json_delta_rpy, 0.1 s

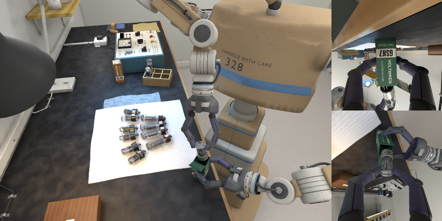R 434 -30 970, 45 27 -85, -19 96 20, 25, tips 0 -21 146, 0 20 146. L 429 -16 849, 0 -94 -34, 100 0 0, 36, tips 0 26 146, 0 -27 146. Camera 812 104 1468, -61 -41 -68, -54 84 -2

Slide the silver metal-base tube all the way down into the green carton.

{"right": {"position": {"x": -0.3, "y": -0.2, "z": -2.8}, "grip": 0.08}, "left": {"grip": 0.17}}
